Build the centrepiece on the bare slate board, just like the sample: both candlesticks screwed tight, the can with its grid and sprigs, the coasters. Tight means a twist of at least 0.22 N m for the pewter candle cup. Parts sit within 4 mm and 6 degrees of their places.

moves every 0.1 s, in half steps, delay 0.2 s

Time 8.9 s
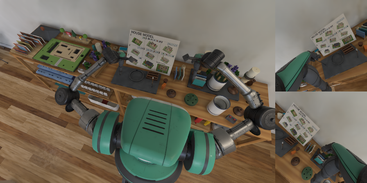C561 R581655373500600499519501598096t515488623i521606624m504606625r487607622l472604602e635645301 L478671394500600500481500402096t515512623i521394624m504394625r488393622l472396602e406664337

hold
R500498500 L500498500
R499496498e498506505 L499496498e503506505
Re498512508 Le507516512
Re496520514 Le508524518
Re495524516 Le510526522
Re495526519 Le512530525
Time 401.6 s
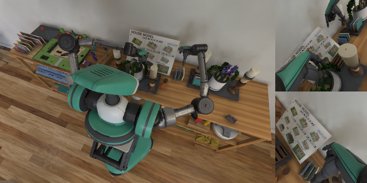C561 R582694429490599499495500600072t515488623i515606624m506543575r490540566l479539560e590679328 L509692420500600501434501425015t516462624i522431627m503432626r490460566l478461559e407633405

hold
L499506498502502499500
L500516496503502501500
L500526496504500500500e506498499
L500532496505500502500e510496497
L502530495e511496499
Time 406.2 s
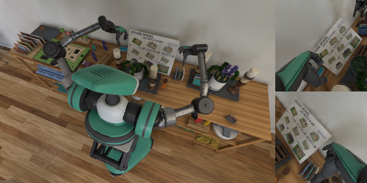C561 R582694429490599500495500600072t515488623i515606624m506543575r490540566l479539560e590679328 L471675458500600503433502425044t515483624i523424625m506424625r490460566l478461559e380646403

L403514559498500501500
L403514559
L406516558497500499500
L413518554
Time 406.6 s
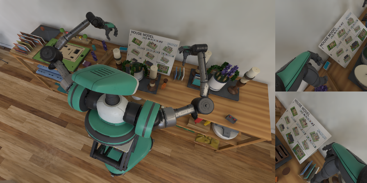C561 R582694429490599500495500600072t515488623i515606624m506543575r490540566l479539560e590679328 L451677471500600502433501426044t515483624i523424625m506424625r490460566l478461559e372652401

L429524545e488516495
L447530532e491510496
L469530518
L488524507
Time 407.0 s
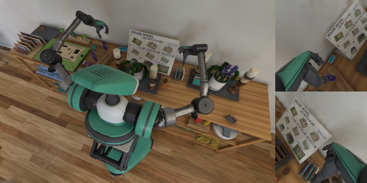C561 R582694429490599499495500600072t515488623i515606624m506543575r490540566l479539560e590679328 L434681482500600500433500426044t515483624i523424625m506424625r490460566l478461559e369658400

L498514501
hold
hold
L500498500
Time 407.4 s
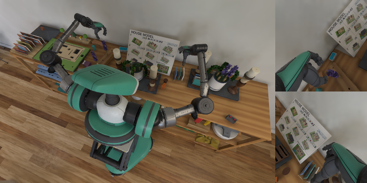C561 R582694429490599499495500600072t515488623i515606624m506543575r490540566l479539560e590679328 L429686485500600500433500426044t515483624i523424625m506424625r490460566l478461559e367660400

L500500500
L500510500
L501522497
L501538497498498501500
L502550499
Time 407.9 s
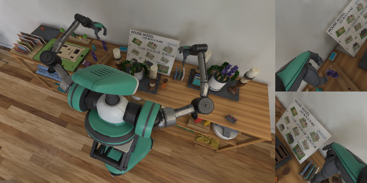C561 R582694429490599499495500600072t515488623i515606624m506543575r490540566l479539560e590679328 L429687485500600500433500426044t515483624i523424625m506424625r490460566l478461559e367660400

L502552499
L500546500
L499534498
L499522498
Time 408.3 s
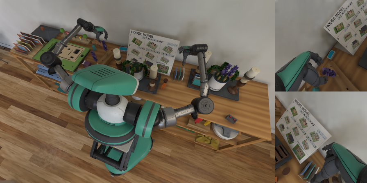C561 R582694429490599499495500600072t515488623i515606624m506543575r490540566l479539560e590679328 L430696484499600500434499425044t515483624i523424625m506424625r490460566l478461559e366663399

L500510500
hold
hold
hold
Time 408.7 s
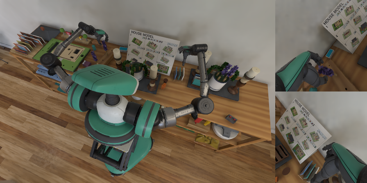C561 R582694429490599499495500600072t515488623i515606624m506543575r490540566l479539560e590679328 L430701484500600500434499425044t515483624i523424625m506424625r490460566l478461559e365665399

hold
hold
L502498499
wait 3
Lt500494500i498502500m499502500
Lt499495501i500502501m499502501
Lt500495500i500502500
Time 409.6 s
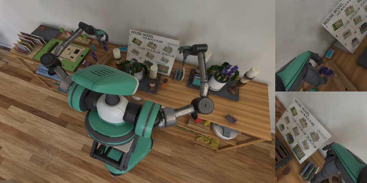C561 R582694429490599499495500600072t515488623i515606624m506543575r490540566l479539560e590679328 L430701484500600500434499425044t515483624i523424625m506424625r490460566l478461559e365665399

Lt500495500i500502500m499502500
Lt501494500m499502501
Lt501494500i500502501
Lt501494500m499502501
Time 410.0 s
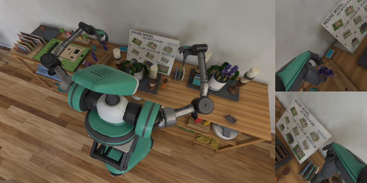C561 R582694429490599499495500600072t515488623i515606624m506543575r490540566l479539560e590679328 L430701484500600500434499425036t515477625i523426626m505426626r490460566l478461559e365665399

Lt501494500m499503500
Lt501494499i500502500m499503499
Lt501494499m499503499
Lt501494499i500502500m500503500
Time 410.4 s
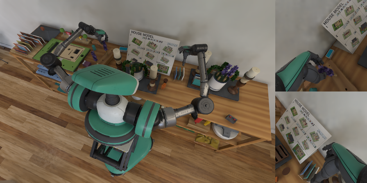C561 R582694429490599499495500600072t515488623i515606624m506543575r490540566l479539560e590679328 L430701484500600500434499425026t516469625i523428627m504428627r490460566l478461559e365665399

Lt501495499i500502500
Lt500494499m500503500
Lt499493498i499502500m500503499
L500492500t499493498m500503499
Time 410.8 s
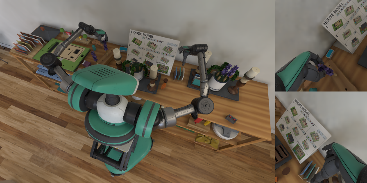C561 R582694429490599499495500600072t515488623i515606624m506543575r490540566l479539560e590679328 L430701484500600500434499425019t517464624i523429627m503431627r490460566l478461559e365665399

L500482500t499492498
L500464500
L501450497t500492498e507480501
L504438495e511476503
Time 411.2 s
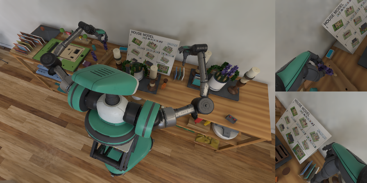C561 R582694429490599499495500600072t515488623i515606624m506543575r490540566l479539560e590679328 L430700484500600500434499425016t516462624i522429627m503431627r490460566l478461559e365665399

L511434491e512472500
L528438480
L546446467
L566458454
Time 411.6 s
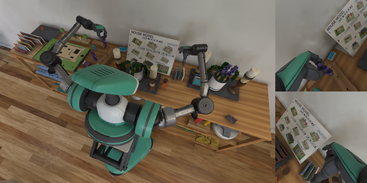C561 R582694429490599499495500600072t515488623i515606624m506543575r490540566l479539560e590679328 L431688484500600500434500425015t517460624i522429627m503431627r490460566l478461559e367660400

L577464445
L585468438
L586470437499502498500e522466502
L586470437
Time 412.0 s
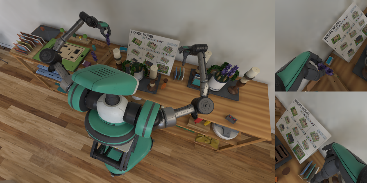C561 R582694429490599499495500600072t515488623i515606624m506543575r490540566l479539560e590679328 L443679475499600500434500425015t517460624i522429627m503431627r490460566l478461559e370655400

L586470437
L586472437
L587470439e541460504
L586470440e547454501
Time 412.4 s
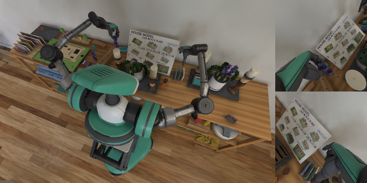C561 R582694429490599499495500600072t515488623i515606624m506543575r490540566l479539560e590679328 L461673462500600500433500426015t517460624i522429627m503431627r490460566l478461559e375649401

L585470438e550462506
L583472439e552476514
L578480442e553478512
L564492455
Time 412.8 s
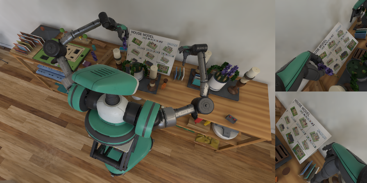C561 R582694429490599499495500600072t515488623i515606624m506543575r490540566l479539560e590679328 L479667449500600500433500425015t517460624i522429627m503431627r490460566l478461559e385640402

L549502465
L528512480
L511516491
L501512497
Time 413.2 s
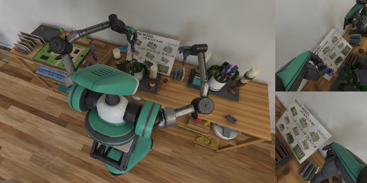C561 R582694429490599499495500600072t515488623i515606624m506543575r490540566l479539560e590679328 L493665439500600500433500425015t517460624i522429627m503431627r490460566l478461559e394636404

hold
hold
hold
L499504498503500498500
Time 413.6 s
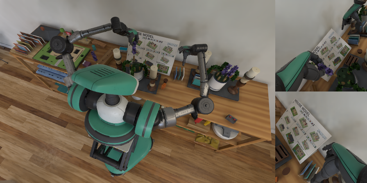C561 R582694429490599499495500600072t515488623i515606624m506543575r490540566l479539560e590679328 L494667438500600500433500426015t517460624i522429627m503431627r490460566l478461559e395636404

L499510494504500495500
L498514492504500495500
L498516492504500495500
L499514494
L501512497501500497500
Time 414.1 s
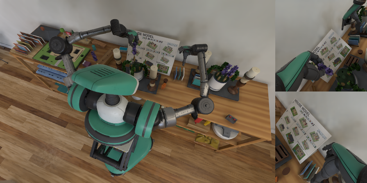C561 R582694429490599499495500600072t515488623i515606624m506543575r490540566l479539560e590679328 L494669437502600502433503426015t517460624i522429627m503431627r490460566l478461559e393637404

hold
hold
L499498498
hold
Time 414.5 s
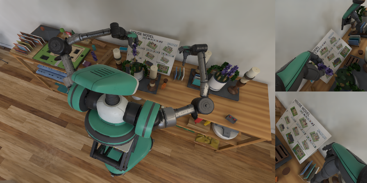C561 R582694429490599499495500600072t515488623i515606624m506543575r490540566l479539560e590679328 L494671437504600503433505426015t517460624i522429627m503431627r490460566l478461559e392638404

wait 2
L497502499
L497506499
L499508498
L499508498
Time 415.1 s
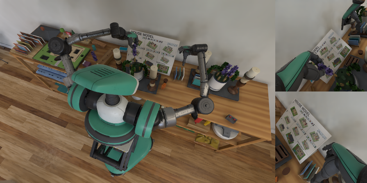C561 R582694429490599499495500600072t515488623i515606624m506543575r490540566l479539560e590679328 L494671436504600503433506426015t517460624i522429627m503431627r490460566l478461559e391638404

L500506500
L500504500
hold
hold
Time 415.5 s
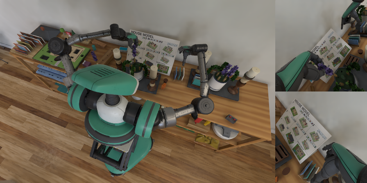C561 R582694429490599499495500600072t515488623i515606624m506543575r490540566l479539560e590679328 L494673436505600503433505426015t517460624i522429627m503431627r490460566l478461559e391639405

hold
L499508498502500499500e495498496
L498520497e491502496
L495532496503500498500e488508500
